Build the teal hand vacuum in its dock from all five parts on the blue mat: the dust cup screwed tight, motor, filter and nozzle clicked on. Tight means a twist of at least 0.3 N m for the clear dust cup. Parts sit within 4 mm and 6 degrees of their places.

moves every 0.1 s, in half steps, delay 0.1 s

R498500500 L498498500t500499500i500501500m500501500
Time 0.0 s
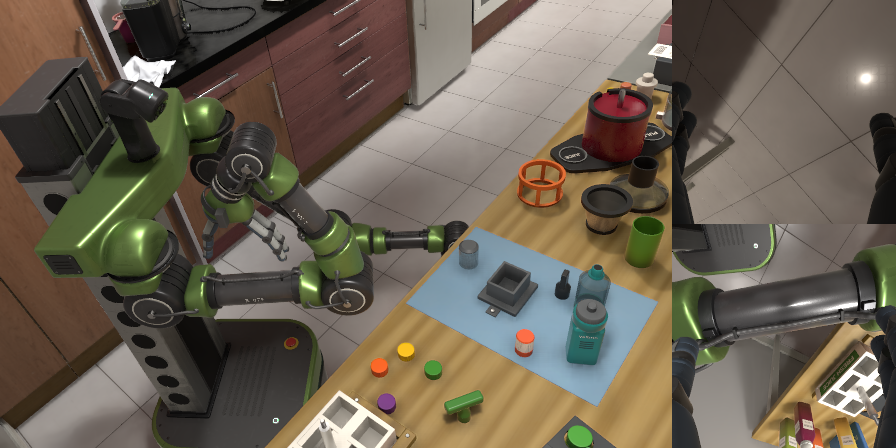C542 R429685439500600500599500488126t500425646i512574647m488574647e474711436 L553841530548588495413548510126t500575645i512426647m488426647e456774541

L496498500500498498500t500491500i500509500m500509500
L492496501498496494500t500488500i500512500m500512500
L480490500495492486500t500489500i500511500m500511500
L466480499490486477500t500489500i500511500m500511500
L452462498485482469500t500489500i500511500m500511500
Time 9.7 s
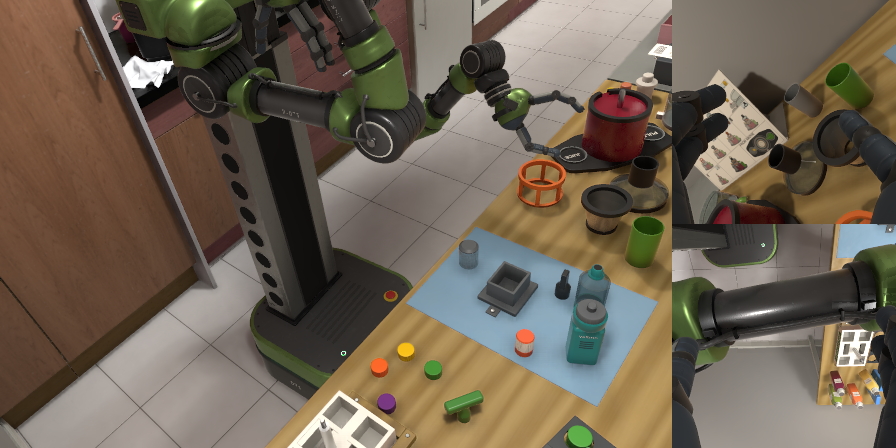C542 R465610479500600500579500439126t500425646i512574647m488574647e502635454 L594685504580523445451579463084t500551646i512450647m488450647e510720577

hold
hold
hold
R498500496502502504500 L499500490496498500500
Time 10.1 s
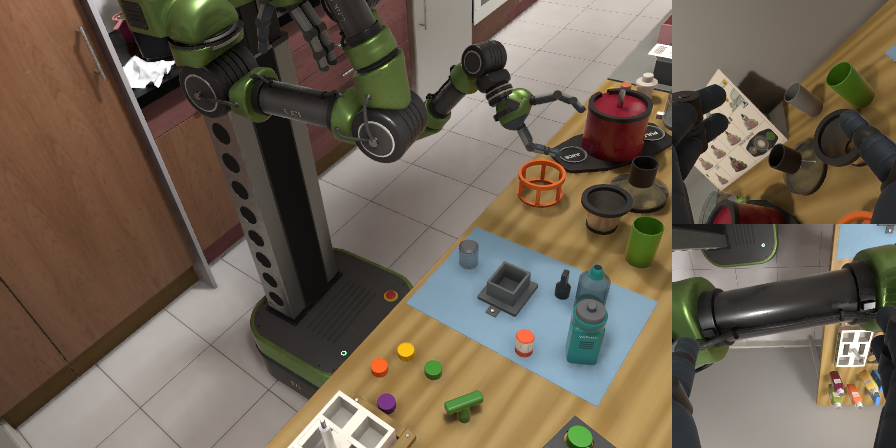C542 R465610480500600500579500439126t500425646i512574647m488574647e502635454 L595685504580523445451579463084t500551646i512450647m488450647e510720577

R499504490507504509500 L502502474490496505500
R500508480514510519500 L503506444479492512500
R499512468518514527500 L501508414471490518500
R498516456525520534500 L494518378465486533500
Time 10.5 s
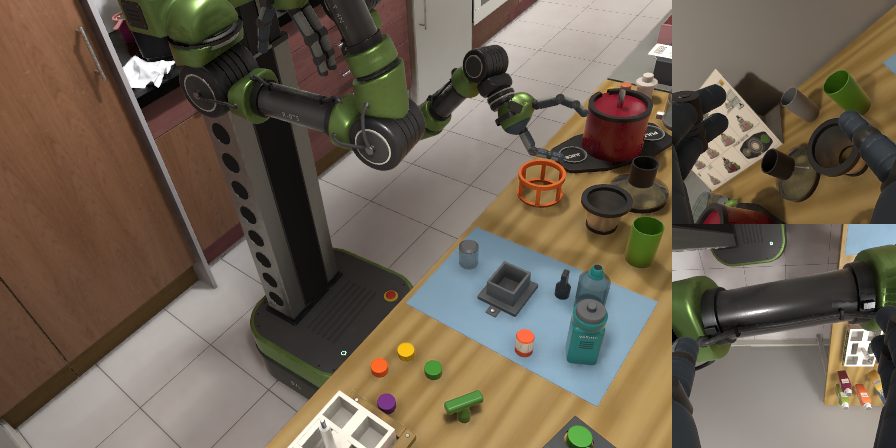C542 R465611477492599506576510436126t500425646i512574647m488574647e499640451 L596686497581523445449573455084t500551646i512450647m488450647e511720575

R496518448531522538500 L486526353466486547500
R495522444535524539500 L472532334473488560500
R493524442537524539500 L459532327484494570500
R491528441537524539500 L449526326498500574500
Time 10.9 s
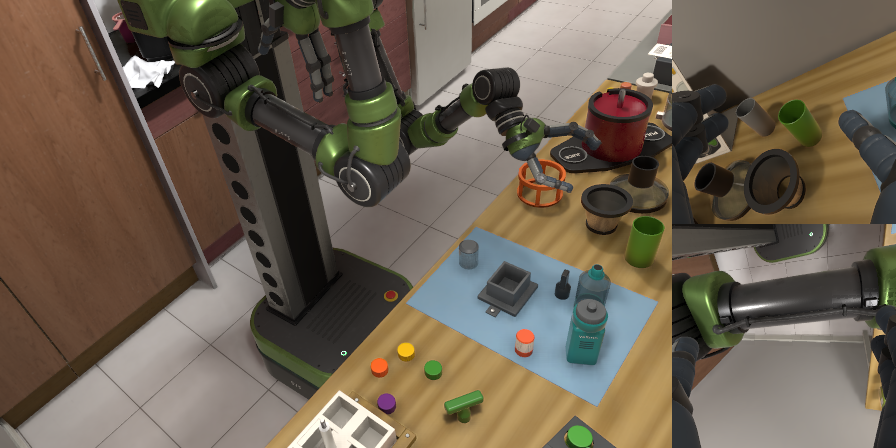C542 R465614469473593526563537432126t500425646i512574647m488574647e490654443 L593691473576537447435548441084t500551646i512450647m488450647e516715563

R489528441539524539500 L441520326508504574500
R487532439539524537500 L439510326512510569500
R487534437541526537500 L441504324511512561500
R482538435543526535500 L447506326506512552500
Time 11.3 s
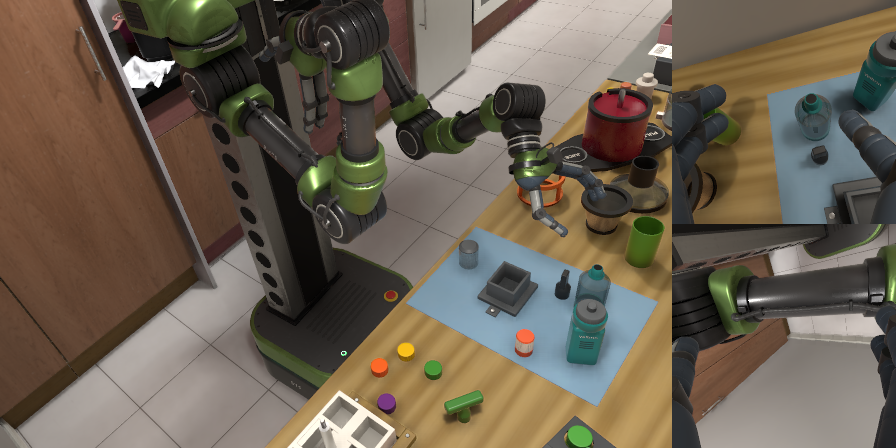C542 R463619459460577549543563436126t500425646i512574647m488574647e477669439 L584695444555565447420522444084t500551646i512450647m488450647e525702543

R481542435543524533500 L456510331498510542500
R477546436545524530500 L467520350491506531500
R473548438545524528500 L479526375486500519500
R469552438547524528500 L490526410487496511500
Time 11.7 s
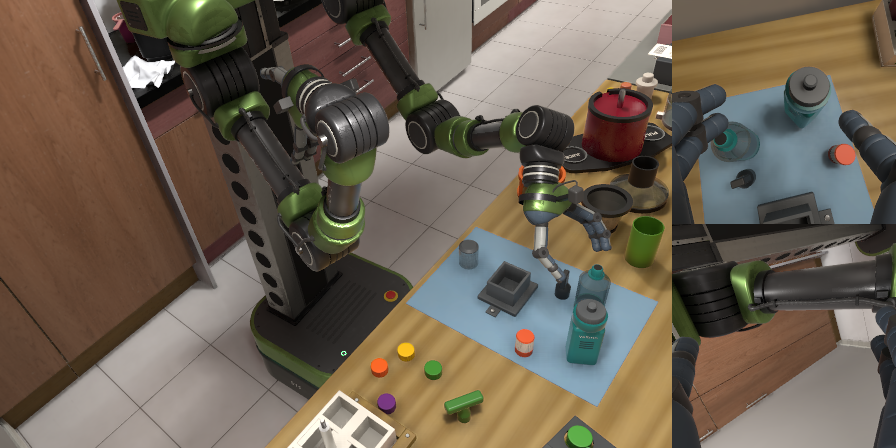C542 R459625449456554572522584450126t500425646i512574647m488574647e464683439 L578698419539573444415505447084t500551646i512450647m488450647e529687529

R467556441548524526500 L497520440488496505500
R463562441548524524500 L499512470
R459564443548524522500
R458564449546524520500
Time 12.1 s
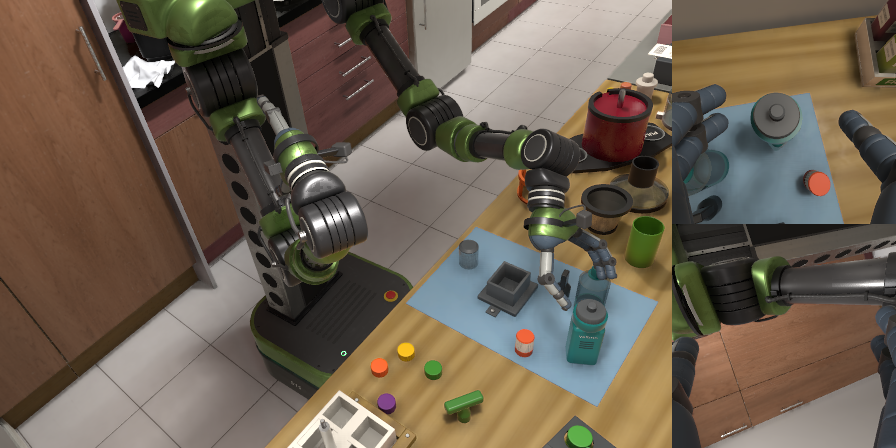C542 R454634439461527588503596472126t500425646i512574647m488574647e450695443 L577701411539571441416501445084t500551646i512450647m488450647e528684526

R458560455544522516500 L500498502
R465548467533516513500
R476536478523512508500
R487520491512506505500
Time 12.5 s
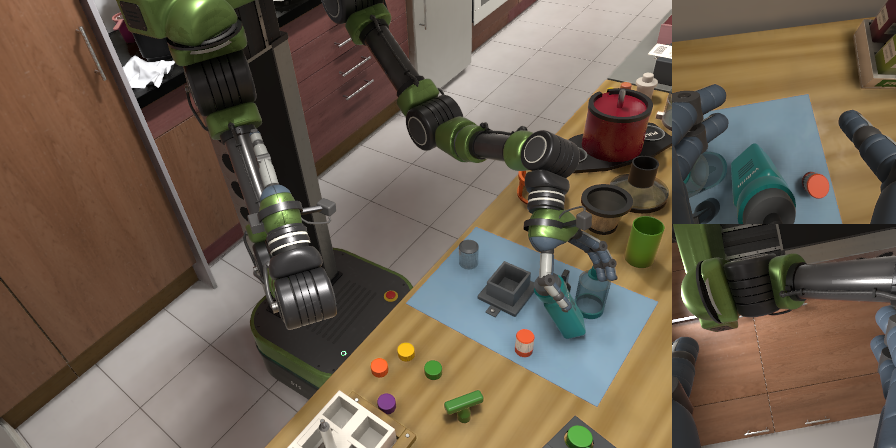C542 R449642432470504595493600493126t500425646i512574647m488574647e441703448 L577701410539571441416500445084t500551646i512450647m488450647e529684526

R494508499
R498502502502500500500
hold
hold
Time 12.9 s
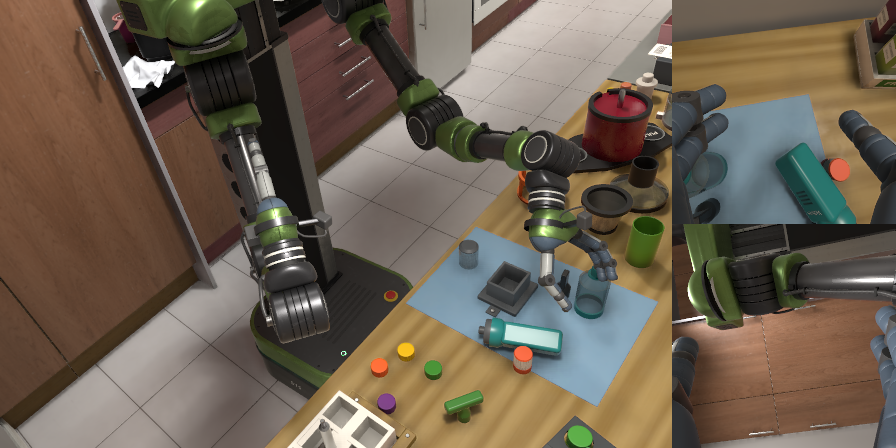C542 R448643432471502596492600496126t500425646i512574647m488574647e440704449 L578701411539571441416500445084t500551646i512450647m488450647e529684526

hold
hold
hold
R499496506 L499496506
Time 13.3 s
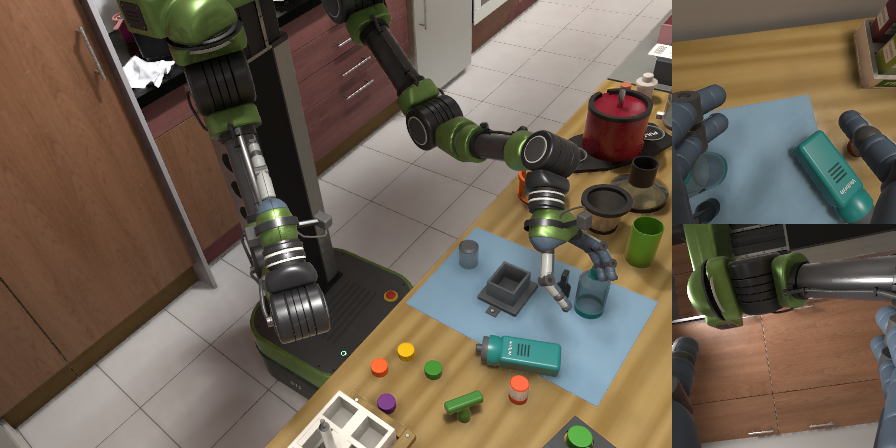C542 R448644432471502596492600496126t500425646i512574647m488574647e440704449 L578701410539571441416500445084t500551646i512450647m488450647e529684526

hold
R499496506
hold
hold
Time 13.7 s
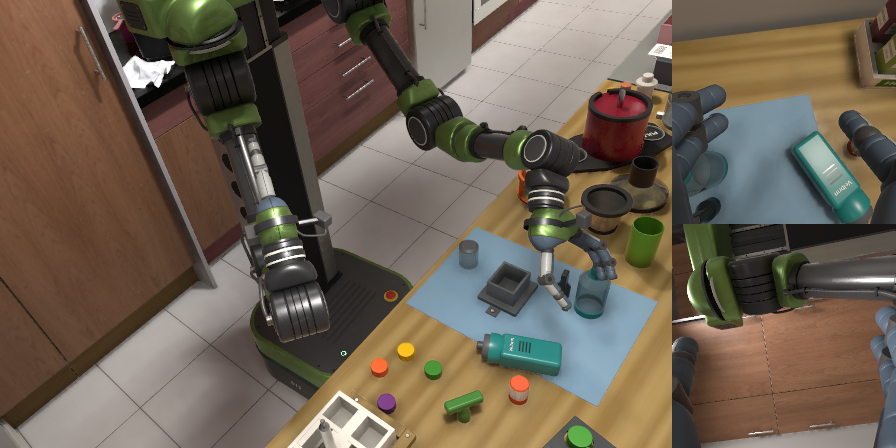C542 R448643432471502596493600496126t500425646i512574647m488574647e440704449 L577701411539571441416500445084t500551646i512450647m488450647e528684526

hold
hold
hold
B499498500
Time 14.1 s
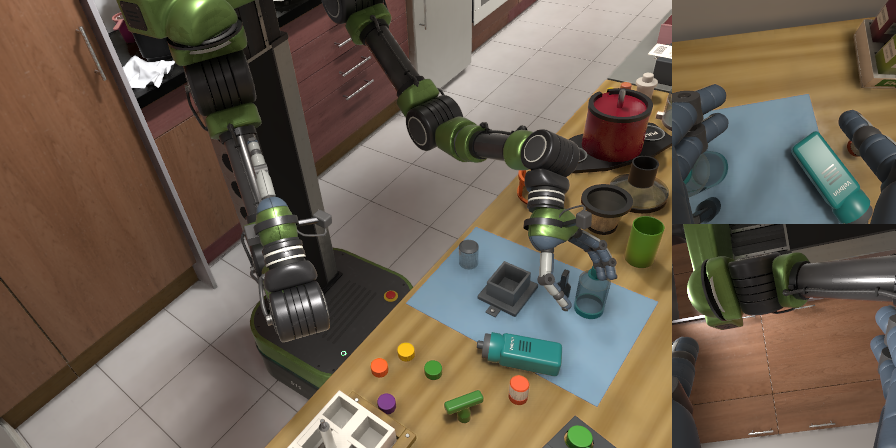C542 R448643432471502596493600496126t500425646i512574647m488574647e440704449 L577701411539571441416500445084t500551646i512450647m488450647e528684526

B496490500
B492476500
B487463500
L490496495 B485457500
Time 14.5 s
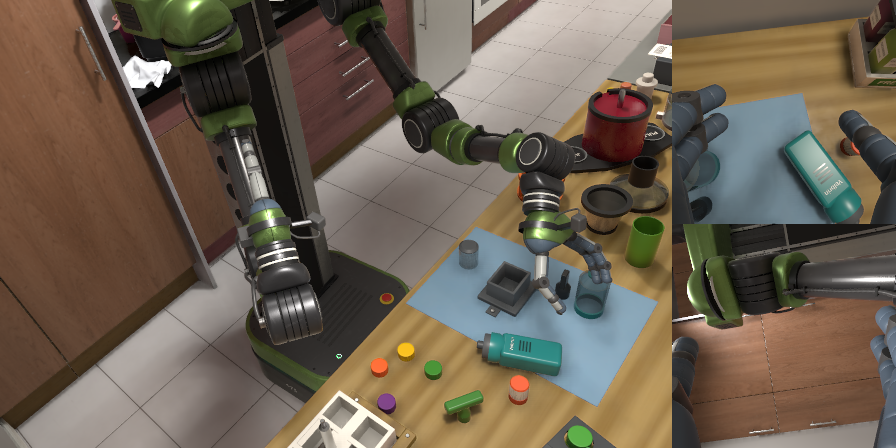C542 R442643428471502596492600496126t500425646i512574647m488574647e433704444 L571701407538571441416500445084t500551646i512450647m488450647e521684521

B487462500
L500496502500498500500 B492475500
L511500509
hold
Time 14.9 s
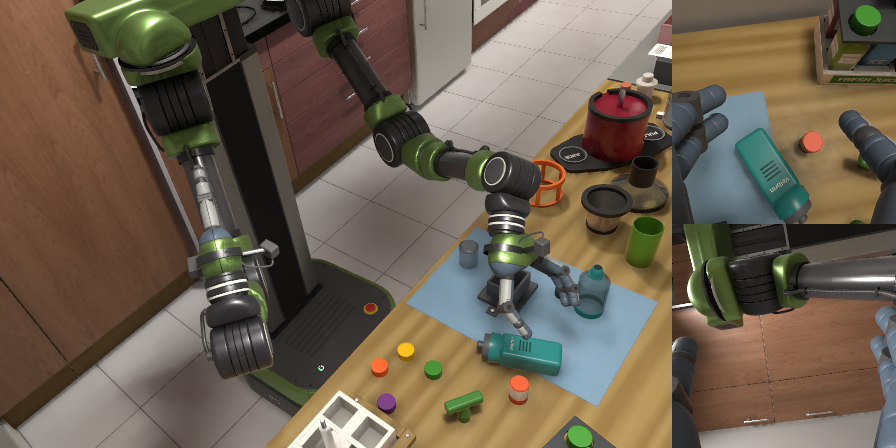C542 R429644419471501596493600496126t500425646i512574647m488574647e423704438 L558701398540571442417501445084t500551646i512450647m488450647e511684514

hold
hold
L488496495
hold
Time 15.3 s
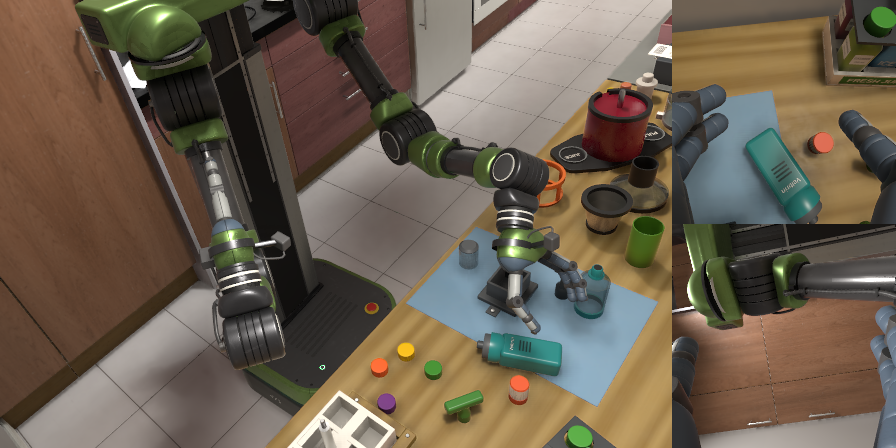C542 R431643421471502596492600496126t500425646i512574647m488574647e423704438 L561701400539571441417500445084t500551646i512450647m488450647e512684515

hold
hold
hold
hold
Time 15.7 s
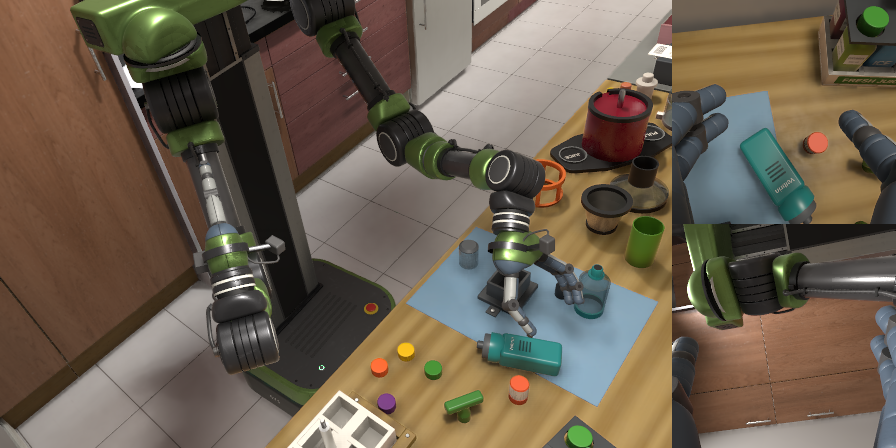C542 R431643421471502596492600496126t500425646i512574647m488574647e423704438 L561701400539571441417500445084t500551646i512450647m488450647e511684515

hold
hold
L491492507502496502500t500501500
L481488516504488504500
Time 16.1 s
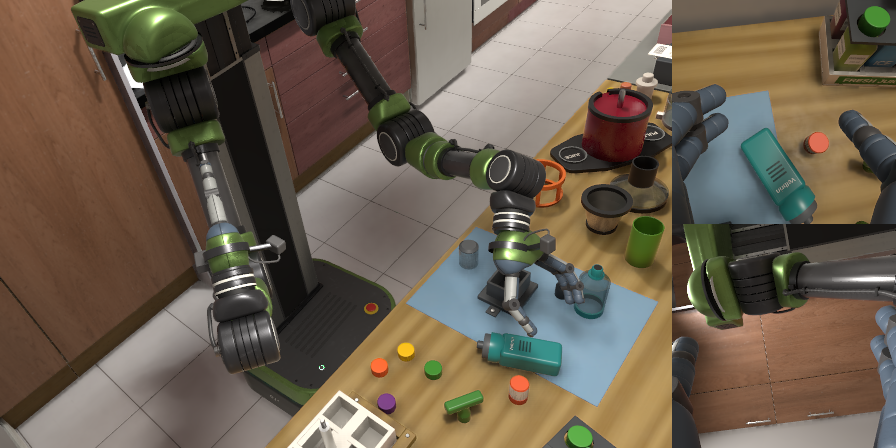C542 R431643421471502596493600496126t500425646i512574647m488574647e423704438 L560701400539571442417500444084t500551646i512450647m488450647e511684514

L460492527511476509500
L439500537517464515500
L423514545524452520500
L416528547524444526500
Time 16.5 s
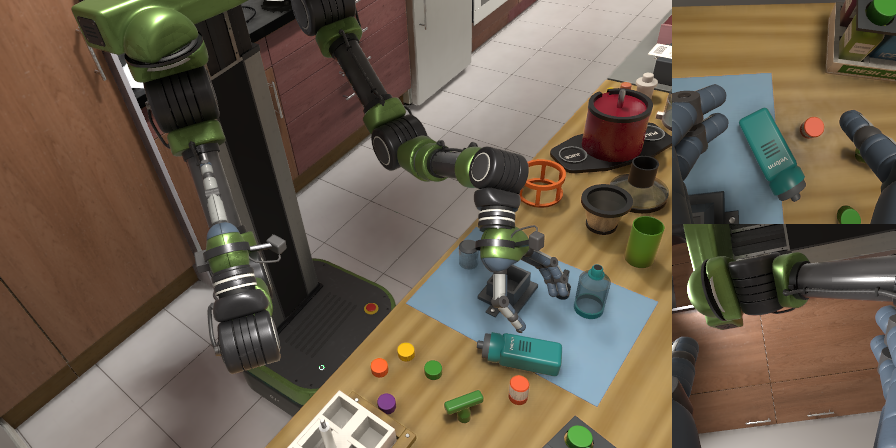C542 R431643421471502596493600496126t500425646i512574647m488574647e423704438 L552701404543578454427500432084t500551646i512450647m488450647e506688515

L422550547525440530500
L429570542523438532500
L447588533519442531500
L460598523514450527500
